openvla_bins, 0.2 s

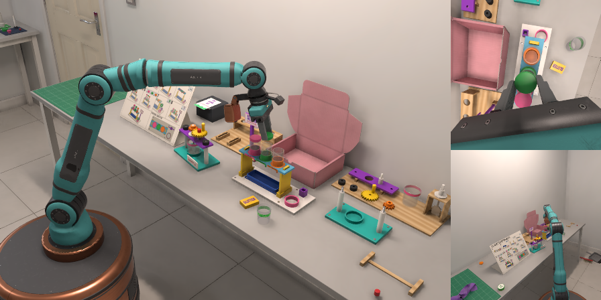R 150 -59 1674, 23 88 41, -39 48 -79, 42. Base. Camera 1838, 0 -86 -51

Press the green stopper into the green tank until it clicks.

128 134 131 128 128 128 76 128 128 128
